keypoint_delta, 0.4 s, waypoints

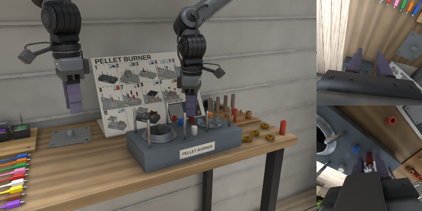R 102 271 763, 0 100 0, 28 0 96, 32. L -218 186 587, 0 100 0, -51 0 86, 36. Base. Camera 373, -1 31 95, 100 3 0

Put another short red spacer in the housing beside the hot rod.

R485451525507500499493500502 L500500500 B500500500
